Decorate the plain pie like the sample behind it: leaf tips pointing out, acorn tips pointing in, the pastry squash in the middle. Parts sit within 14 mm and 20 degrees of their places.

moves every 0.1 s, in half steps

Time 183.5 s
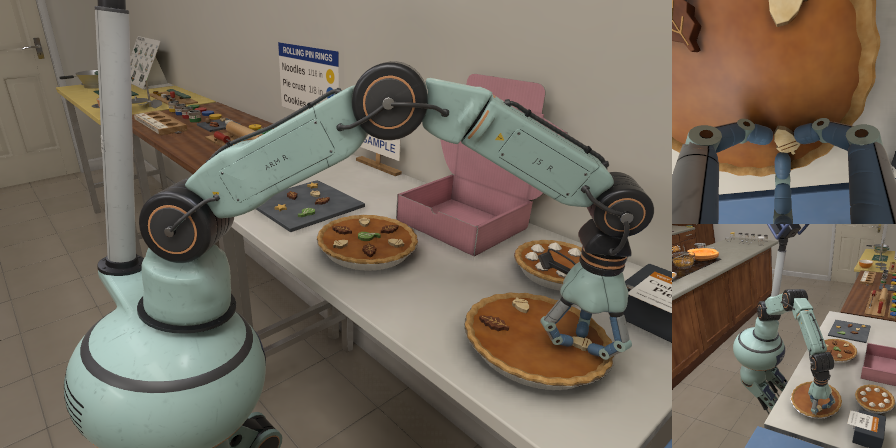C527 R599632403500600500600500500030t500477632i520510632m480510632e520533420

Rt500498500i503502500m498502500
Rt500499501m499502500
Rt500499501i500501500
hold
hold
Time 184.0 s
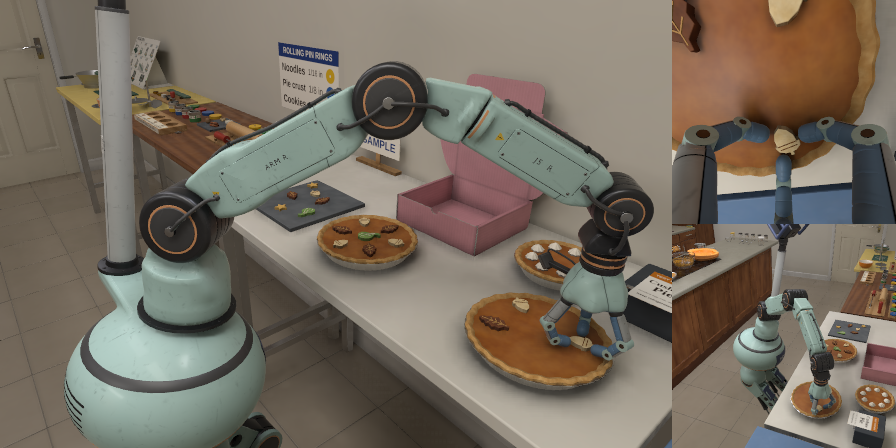C527 R599632403500600500600500500036t500474633i523512632m477513633e520533420

R496480505i500501500
R489462516t500496500i503502500m497502500
R466462545
R445474576500498500500
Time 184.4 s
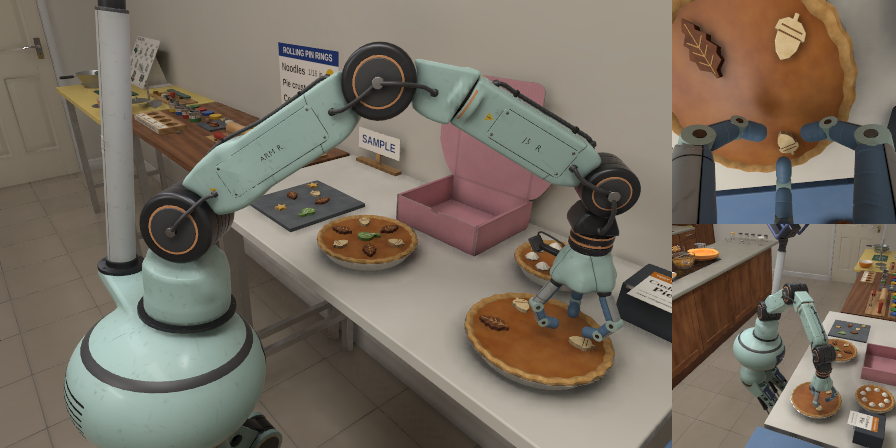C527 R596626407500600500600500500041t500471633i525514632m475514633e516527423

R433486595
R426494604500498500500
R425498605501498502500
R426500606501496502500
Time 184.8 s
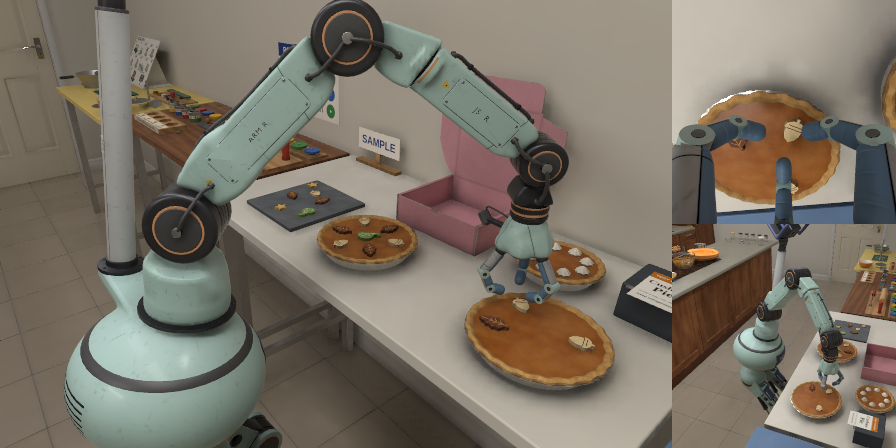C527 R579624431501600500600499502043t500470633i526514632m474515633e505515434

R426502606501496502500
R424500607
R425500605501498502500
R426500604501496502500
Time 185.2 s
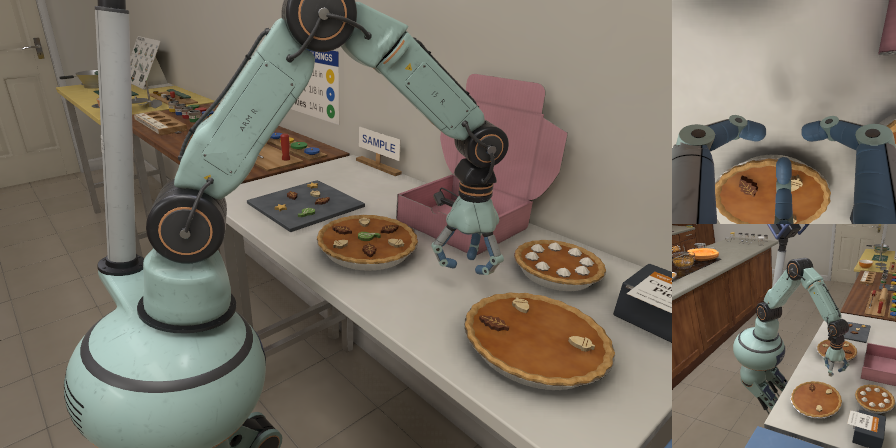C527 R562624454501600499600499504043t500470633i526514632m474515633e494507443

R426500606501496502500
R426500606503496501500
R426500606503496501500
R428500605501496502500
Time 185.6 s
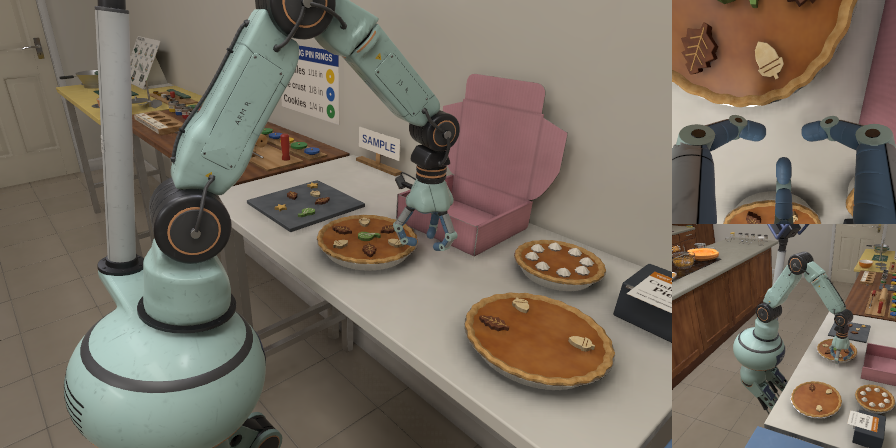C527 R548624474501600500600499507043t500470633i526514632m474515633e485503450

R428500605501496502500
R426502606501496502500
R426500606503496501500
R428500605503496501500
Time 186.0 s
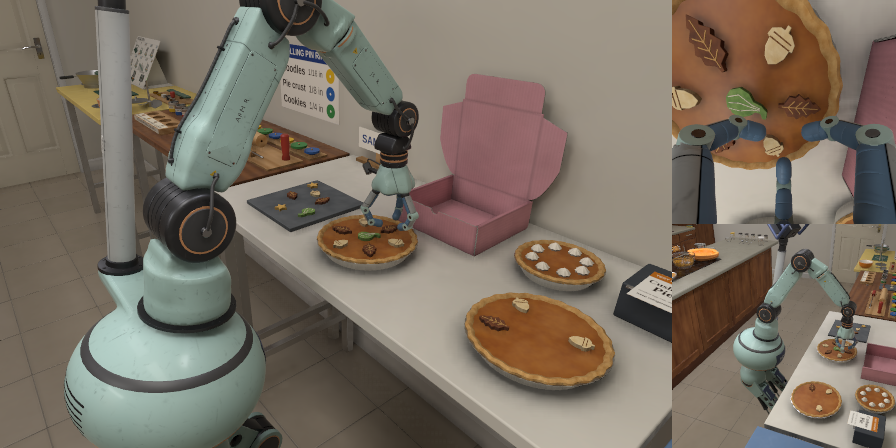C527 R530624500501600499599499510043t500470633i526514632m474515633e479502457

R428500605501496502500
R428500605501496502500
R428500605
R428498605504498502500
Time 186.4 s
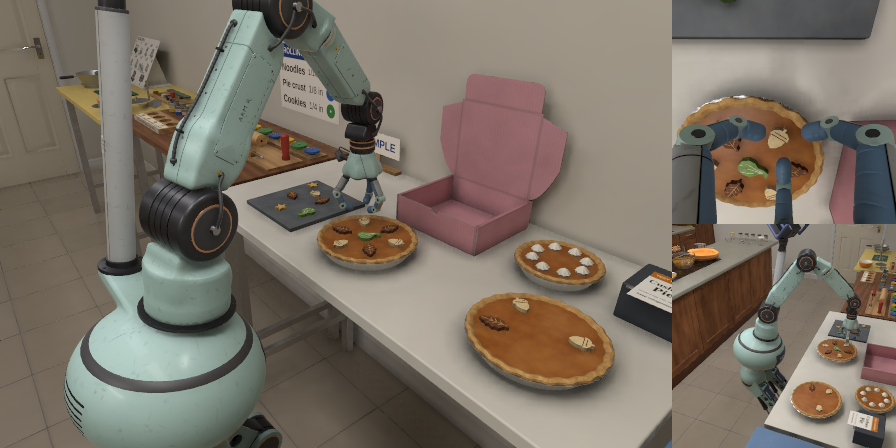C527 R516624520501600499599499513043t500470633i526514632m474515633e475504466

R428500605504496502500
R426500606501496502500
R428504605
R430510602501498502500
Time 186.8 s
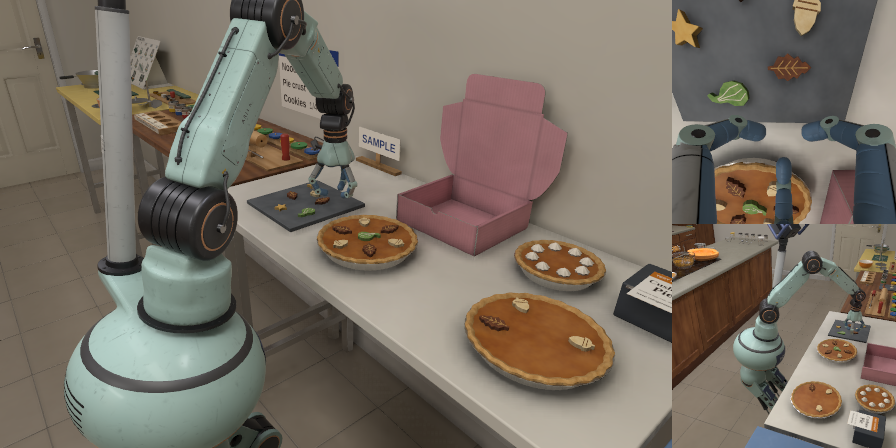C527 R498624546500600499599500515043t500470633i526514632m474515633e471510478

R441522586
R455534566503498501500
R474538539
R488534519
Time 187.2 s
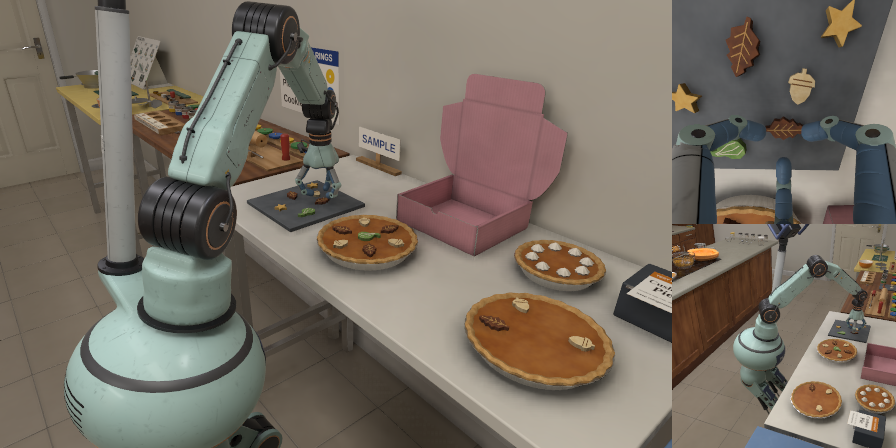C527 R489632558500600499599500516043t500470633i526514632m474515633e469517488

R497520506
hold
hold
hold
R502508496
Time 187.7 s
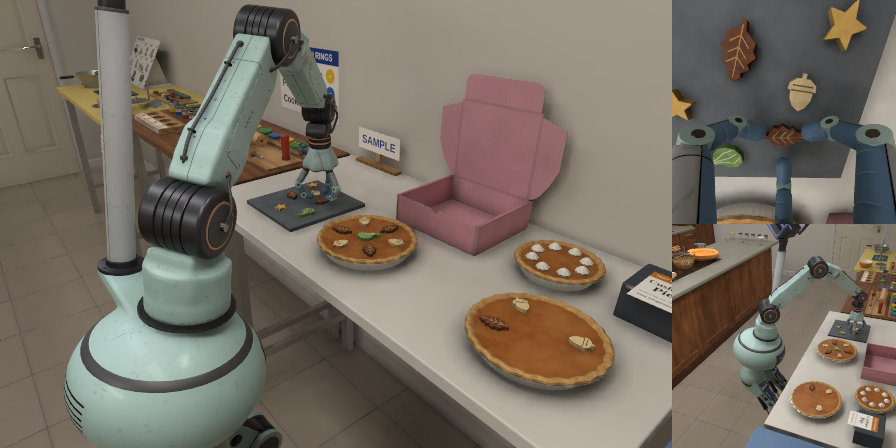C527 R489633559500600500599500516043t500470633i526514632m474515633e469519489

R504516495
R502520496
R500518500t500503500i495498500m505497500
R500512500t500509500i490495500m511494500
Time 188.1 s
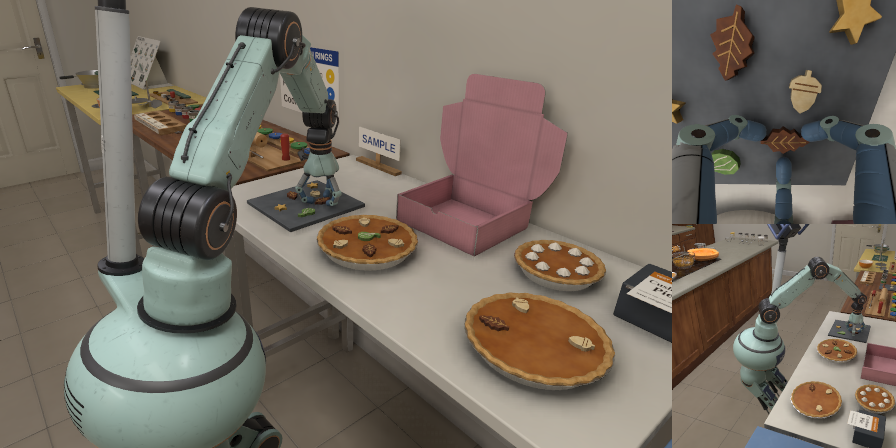C527 R489637558500600500599500516042t500471633i525514632m475514632e469520491

Rt500512500i490494500
R500506500t500502499i499499499m501500499
Rt500501498i499499497m501499497
hold
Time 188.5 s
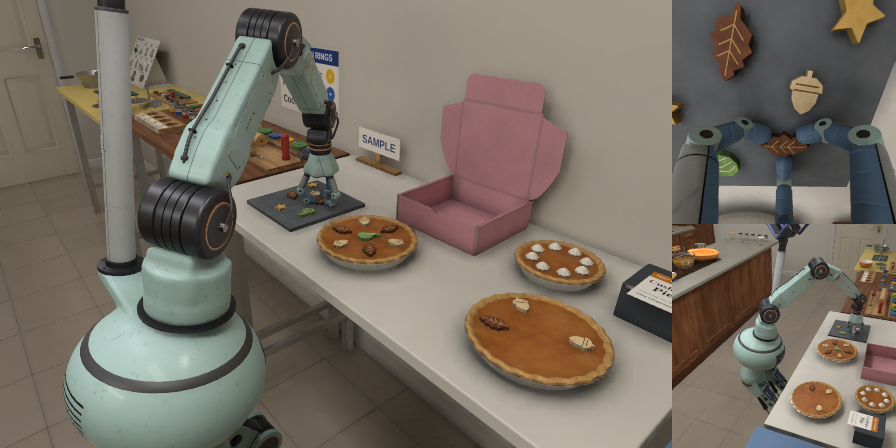C527 R489637558500600500599500516031t500476632i520512632m479512632e469520491

Rt500503500i497499499m503498499
R501504502
hold
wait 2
R503502501
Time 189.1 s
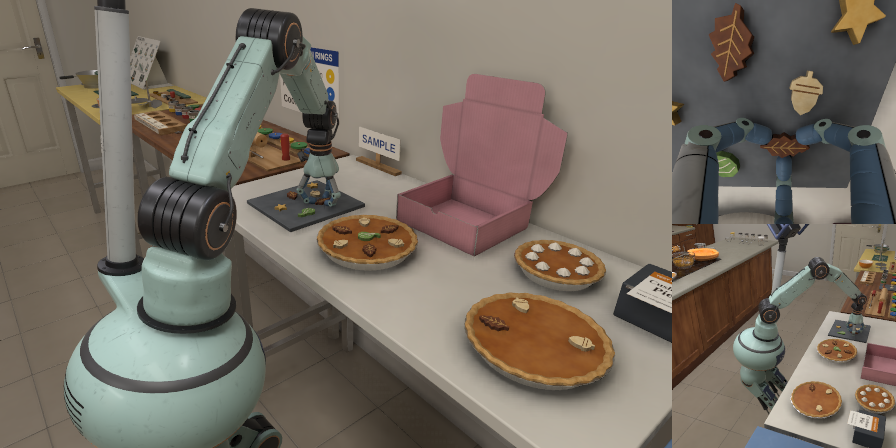C527 R489637558500600500599500516030t500477632i520512632m480512631e470520491

R503496501
R500486500
R500478500t500501499i498499499m502499499
R499482498i499500499
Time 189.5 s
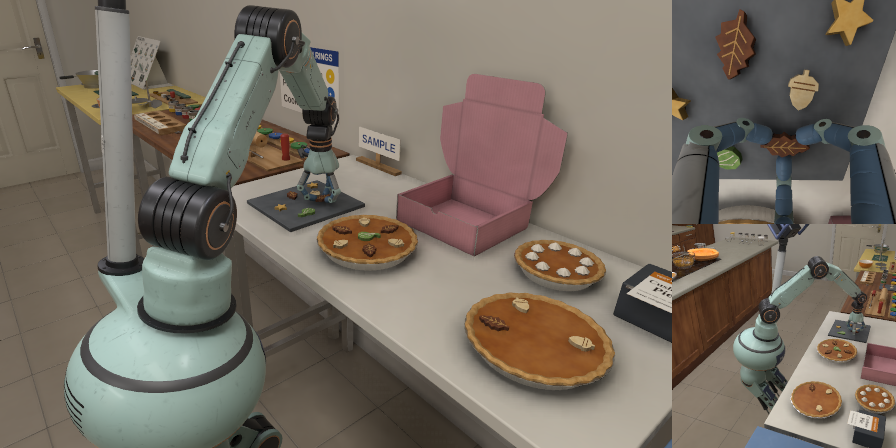C527 R489634558500600500599500516030t500477632i520512632m480512632e469519490

hold
hold
Rm501499500
R502496499
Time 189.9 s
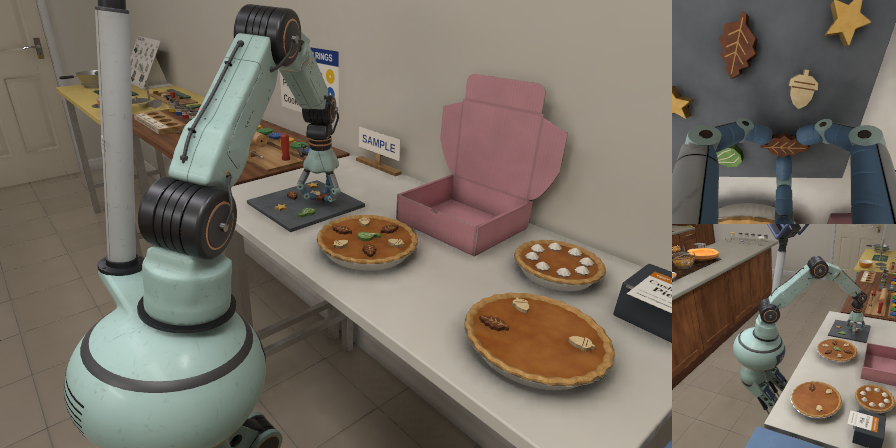C527 R489634558500600500599500516030t500477632i520512632m480512632e469518489

R506480494
R511464484m502499499
R533458457
R554462431
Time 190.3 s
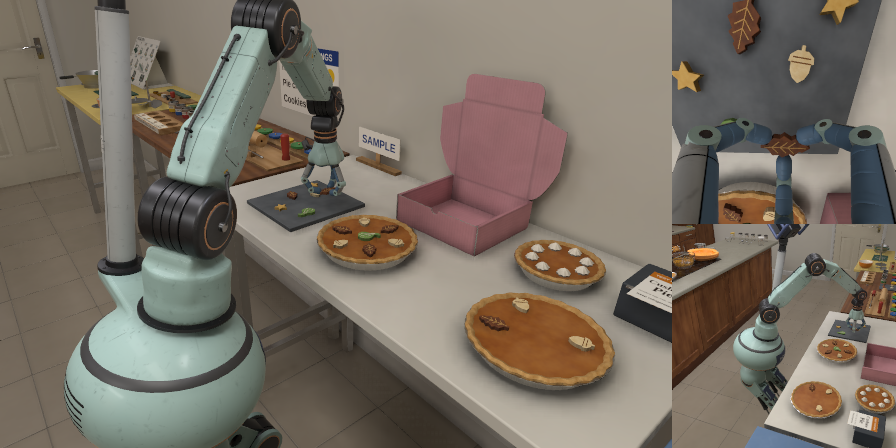C527 R493627553500600500599500516030t500477632i520512632m480512632e469514484

R568476411
R575490402
R577496399497502499500m503499499
R577500399t500502499i497498499m504498498
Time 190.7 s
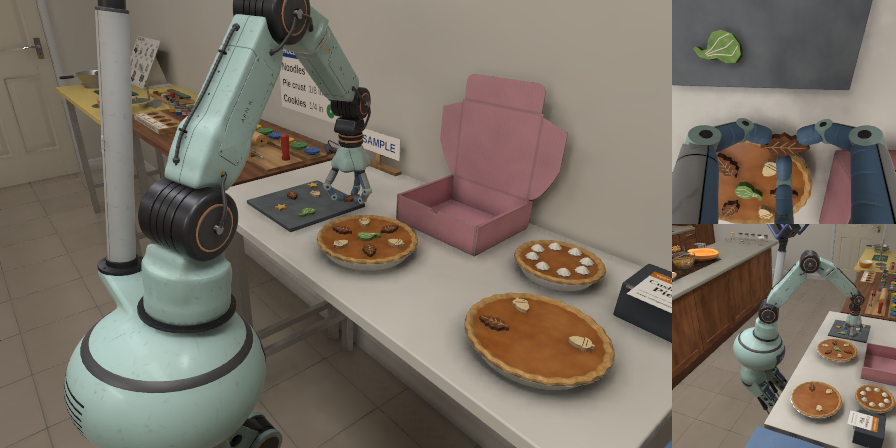C527 R511624530500600500599500515030t500477632i520512632m480512632e474507472

R577502399
R578500400t500503499
R579500398499502498500t500502499i497499499
R579500398
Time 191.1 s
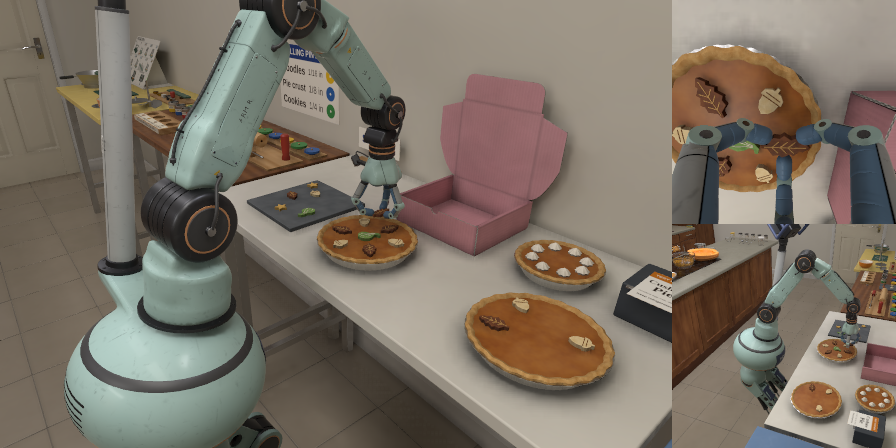C527 R528624508500600501599500514029t500477632i520512632m480512632e478504462

R578500400t500502499
R578500400497502499500
R577500401i497499499
R578500400
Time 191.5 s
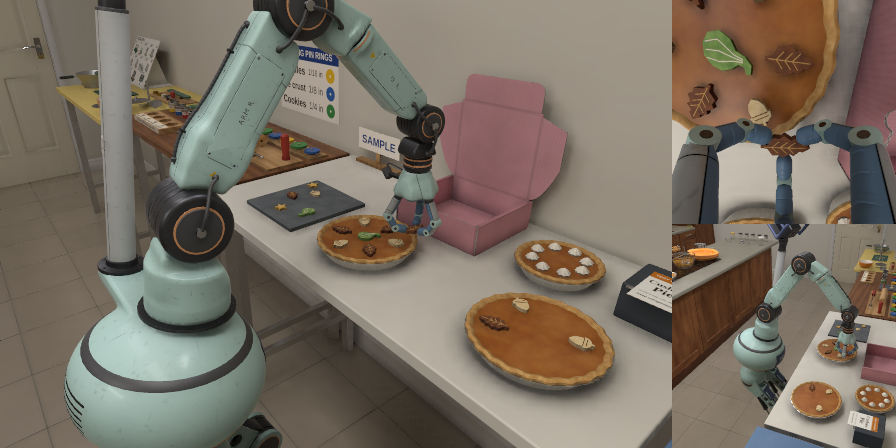C527 R545624487499600501599501513029t500477632i519512632m480512632e484504455

R578500400
R577500399497502499500
R580500399
R580500399
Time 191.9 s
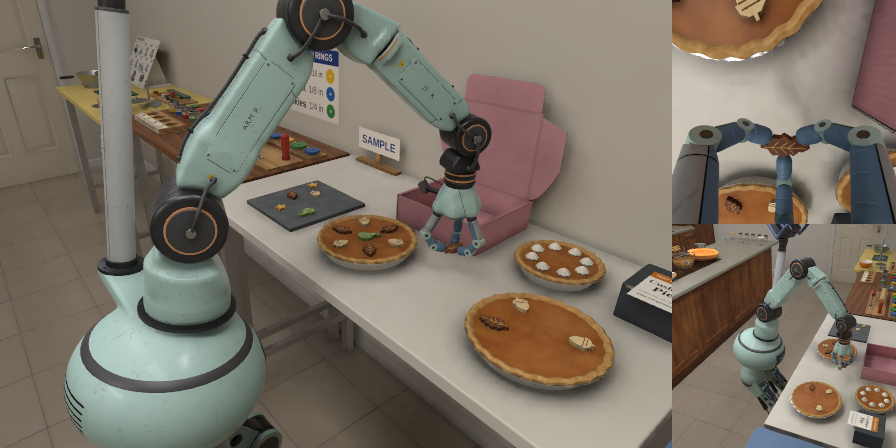C527 R560624467499600500599501513029t500477632i519512632m481512632e492507448

R578500400499502498500
R580500399
R580500399
R578500400m503499499
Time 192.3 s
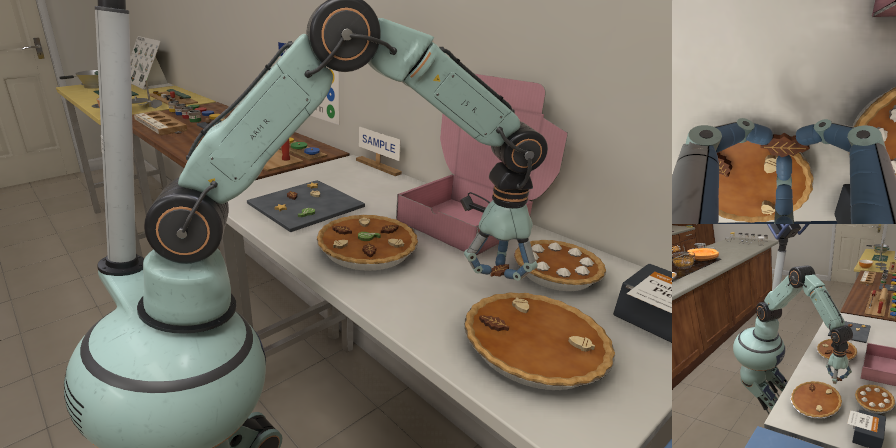C527 R580624443499600501599501512029t500478632i519512632m481512632e503514440

R577502401497502499500
R572506406
R562516420m503498499
R550528436
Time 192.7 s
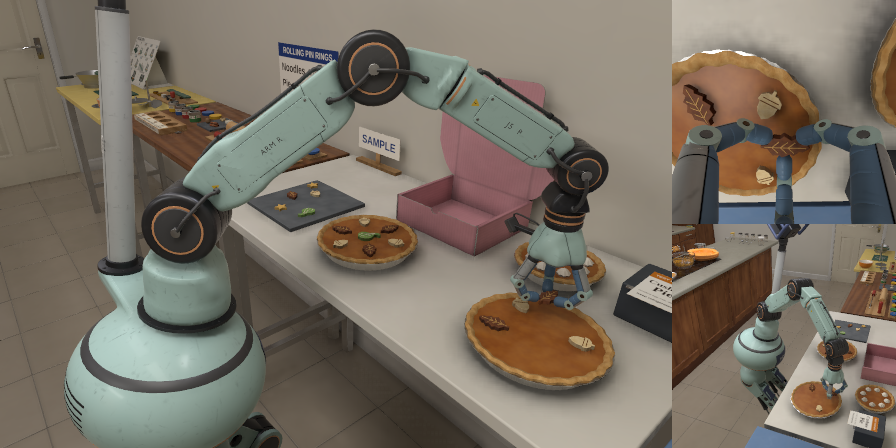C527 R593626425499600500599501511029t500478632i519512632m481512632e514524431

R530534464
R512534486m503499499
R503520498t500501500i499500500m501500500
R501508502499500498500t500499500i501501500m499501500
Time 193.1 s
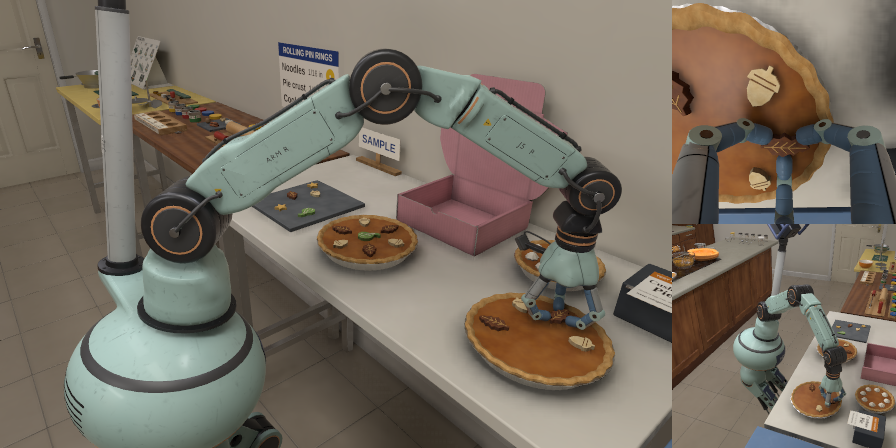C527 R597632420500600500599500511030t500477632i519512632m480512632e518530428

Rt500496500i503502500m497502500
Rt500495501i504502500m496502500
Rt500496500
hold
Rt500499500i502500500
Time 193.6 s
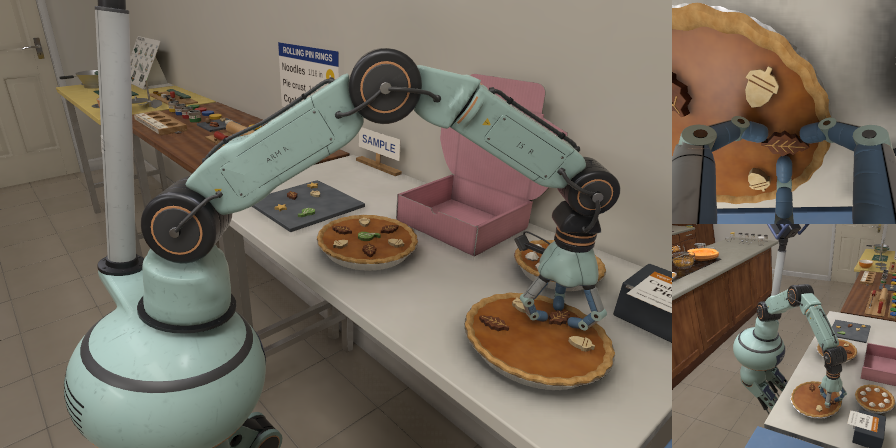C527 R597632420500600500599500511040t500472632i524514632m476514632e518530429

Rm499500500
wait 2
R495478503
R488460512500502500500t500501500i499500500m501500500
R468452540500504500500
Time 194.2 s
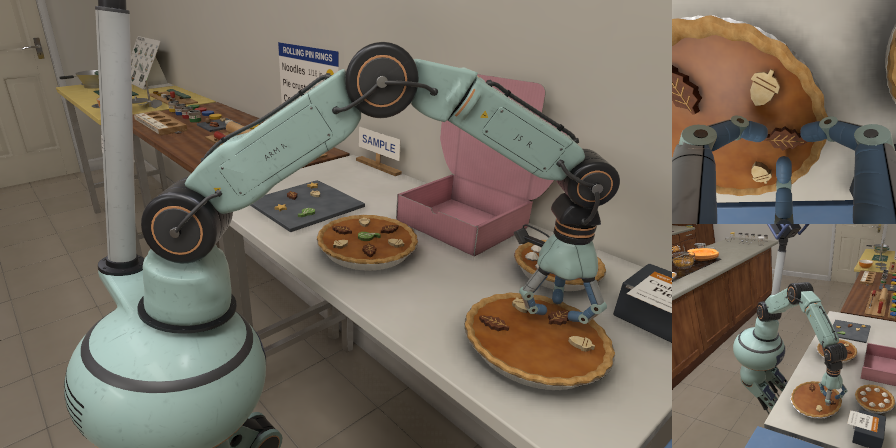C527 R596629421500600500599500511040t500472632i525514632m476514632e516527429

R446456569500508500500
R431464587500510500500
R421474595501512502500
R421484598501512502500
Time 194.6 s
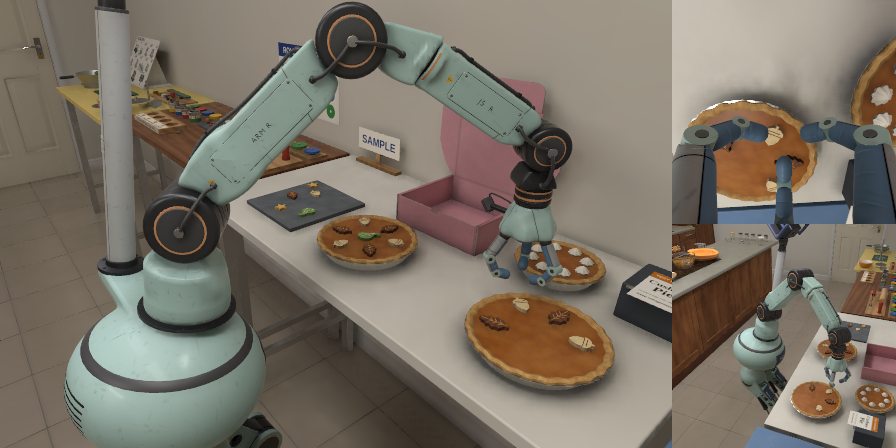C527 R582620439501600499600499503039t500473632i524514632m476514632e504514438

R422490600501514502500
R423494601503514501500
R421498602503516501500
R422500600501516502500
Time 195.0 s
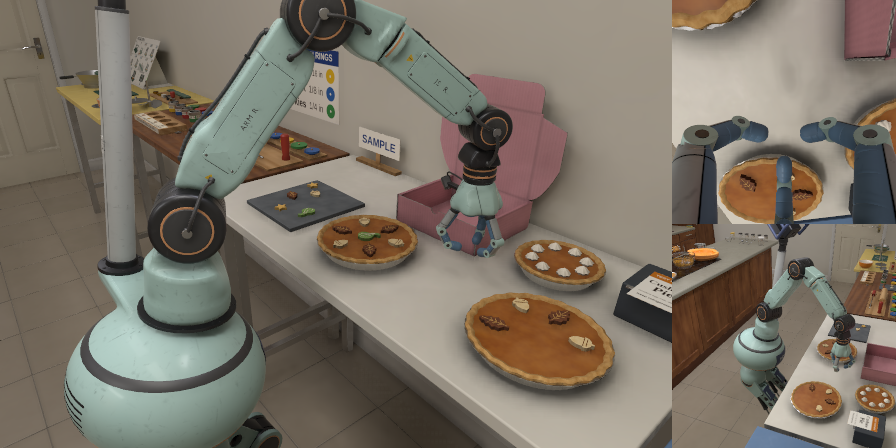C527 R567618458501600500600499494039t500473632i524514632m476514632e492507446

R423502601501518502500
R423506601503518501500
R423506601503518501500
R423508601501518502500
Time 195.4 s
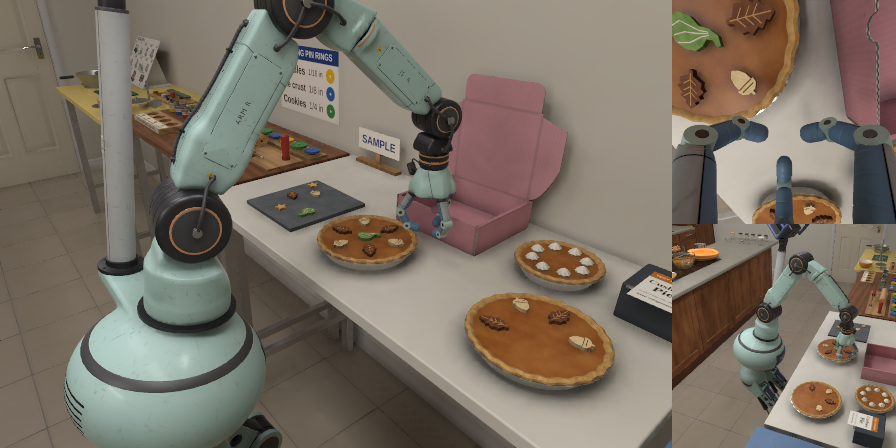C527 R548619483501600499598499479039t500473632i524514632m476514632e484503452

R424508603501518502500
R423510601503518501500
R423510601503520501500
R424508603503520501500
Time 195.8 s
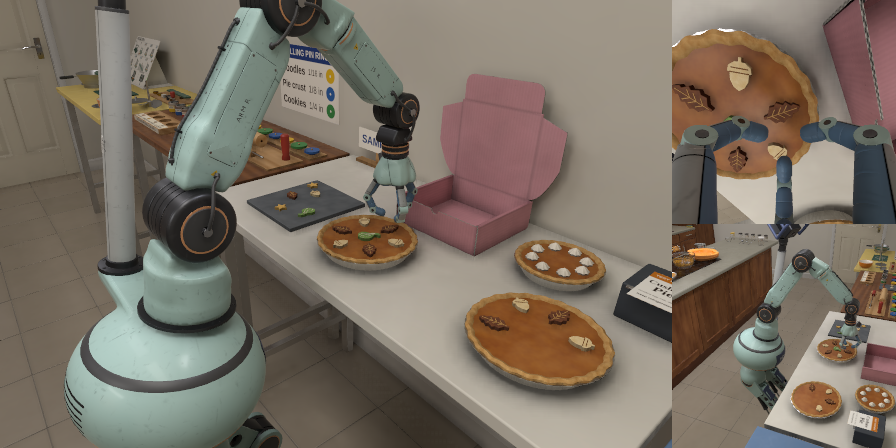C527 R531621505501600499594499466039t500473632i524514632m476514632e478503459

R425508605504518502500
R425508602502518503500
R424508603501518502500
R425506605503516501500
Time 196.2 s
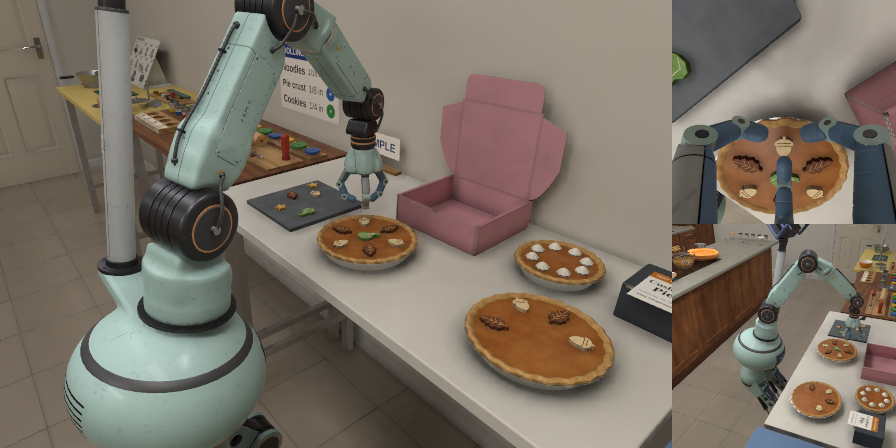C527 R514623527501600499588499453039t500473632i524514632m476514632e475506469

R426504604503516501500
R428502605503516501500
R428504605501514502500
R429506604501512502500
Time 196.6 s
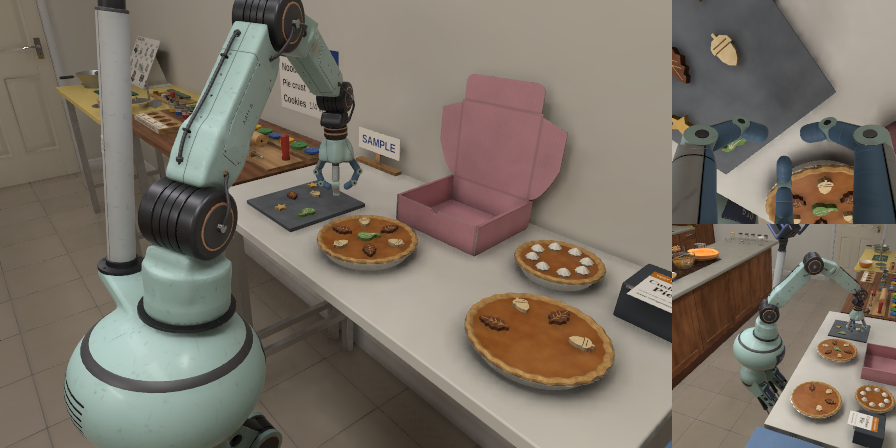C527 R498624550501600499582499443039t500473632i524514632m476514632e471512482

R432510601503512501500
R443520585503510501500
R456532568501506502500
R475538540501504502500
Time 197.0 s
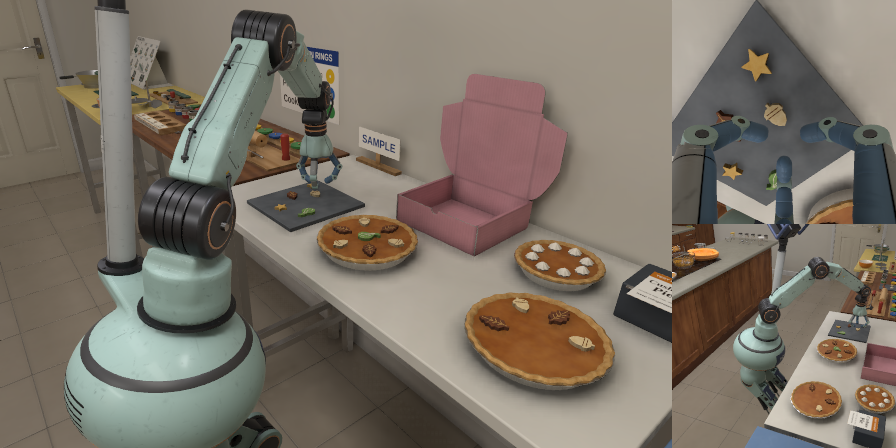C527 R485628569500600499578499438039t500473632i524514632m476514632e466522494

R489536520
R497520506502502499500
hold
hold
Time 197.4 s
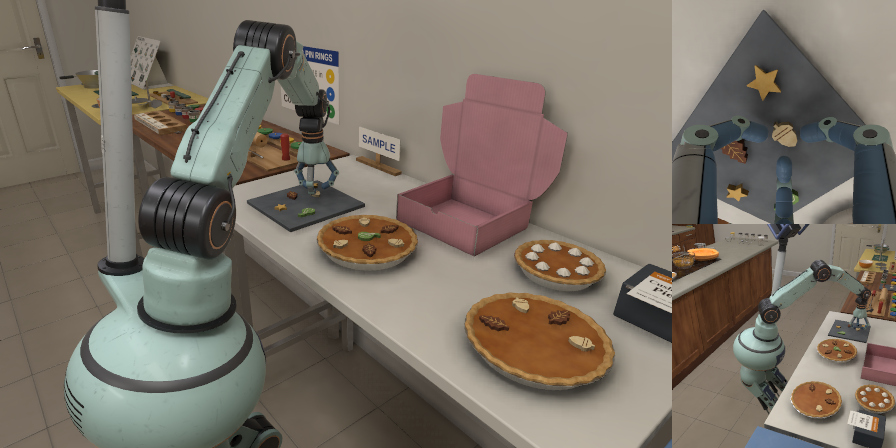C527 R484633571501600500577499436039t500473632i524514632m476514632e466526497

hold
R499508498501500502500
R498516497
R499520498
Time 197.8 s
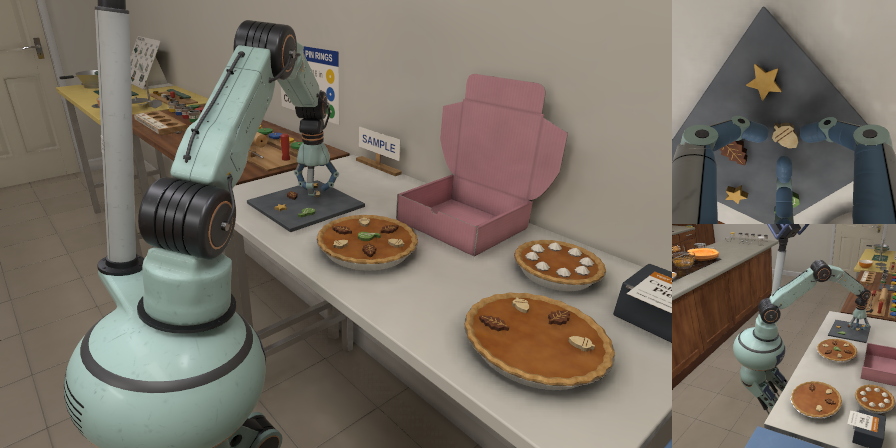C527 R484635571500600500577500436039t500473632i524514632m476514632e466526497

R500518500t500506500i495497500m505497500
R500512500t500512500i490494500m510494500
Ri490494500m510494500
R500504500t500499499i499499499m501499499
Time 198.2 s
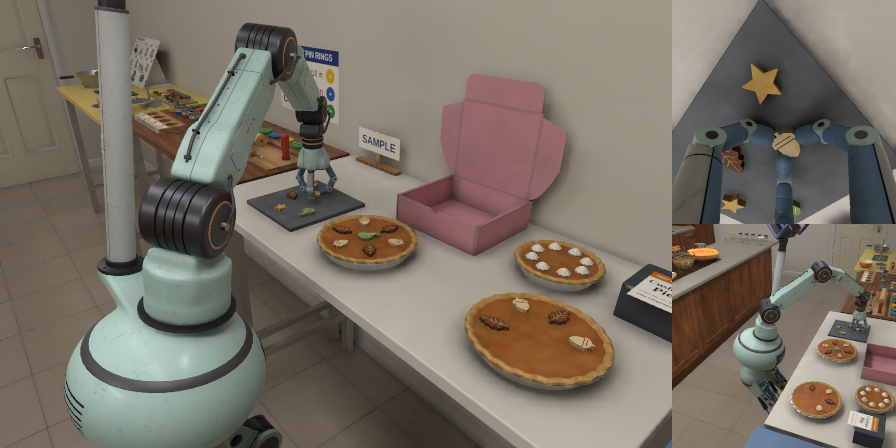C527 R483637571500600500577500436026t500480633i519511633m482511632e467527498

Rt500499497i498498496m501499497
hold
Rt500503499i496497498m503499499
Ri496498500
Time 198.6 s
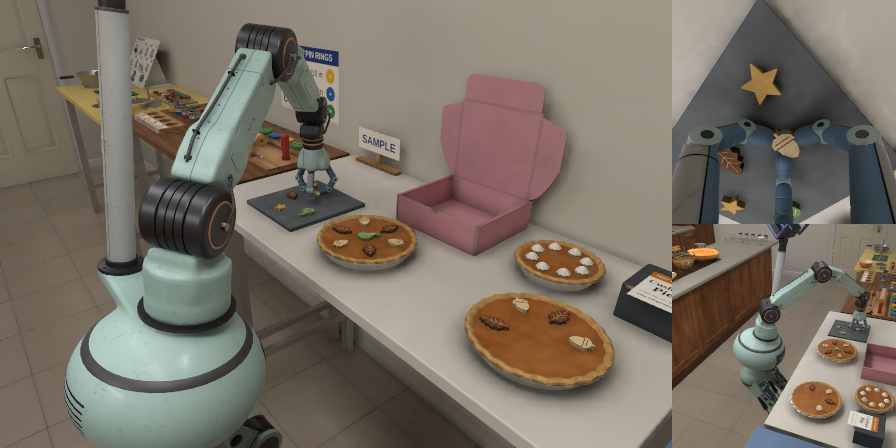C527 R484638571500600500577500436025t500479631i518510631m483510631e467527498

R500502500
Ri496498499
R500502500
R500498500
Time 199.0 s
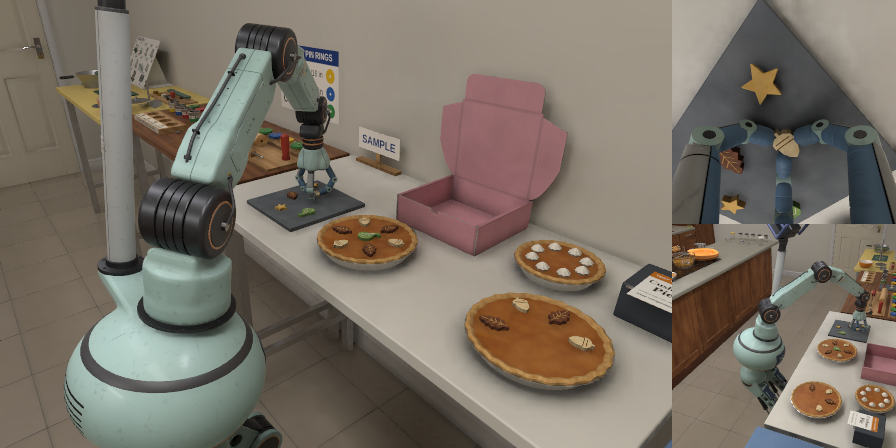C527 R484637571500600500577500436024t500480632i518510632m483510631e467527498

R500494500
R500484500t500501500i498498499
R499476498m502500500
R499482498
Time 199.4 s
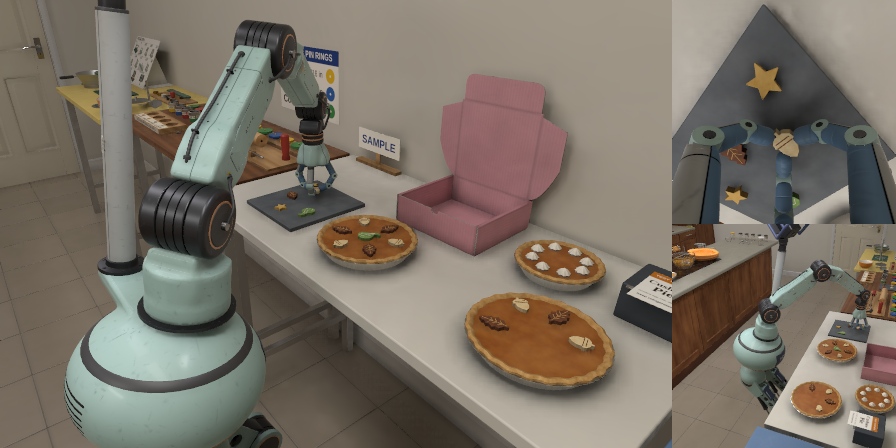C527 R483634571500600500577500436024t500480632i518510632m483510632e466526497

R500494500i498499499
hold
hold
R505480492500496500500
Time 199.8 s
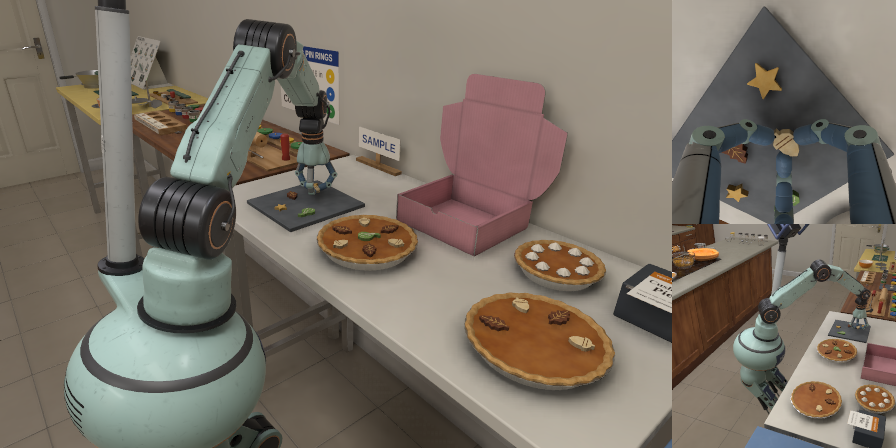C527 R484633571500600500577500437024t500480632i518510632m483510632e466525497

R511462480500494500500
R525456448500490500500
R538464419500484500500
R550476396500478500500m502499498
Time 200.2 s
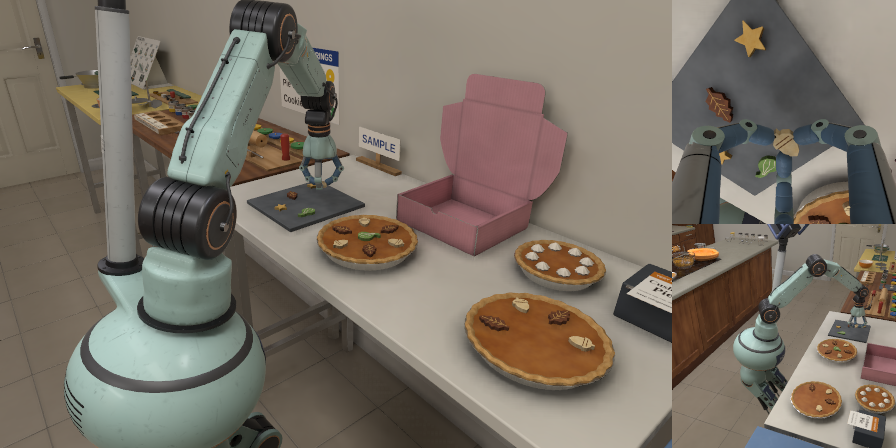C527 R490625558500600501583501445024t500480632i518510632m483510632e468516488

R556490386497476499500t500501499
R556498383497472499500i497498498m502498498
R556500386497470499500t500502499
R557500385499470498500
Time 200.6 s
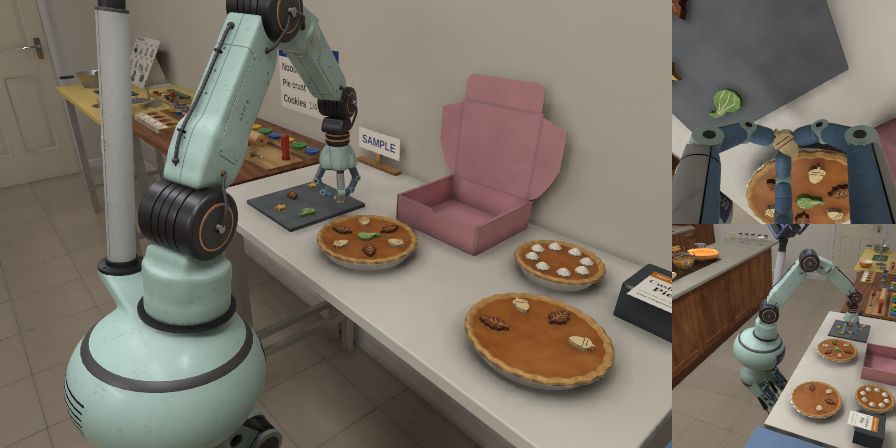C527 R502624533500600501593501463023t500480632i518510632m483509631e471506473

R557502385499468498500
R556502383497464499500i497498499m503500499
R556500386497464499500
R557500385497464499500
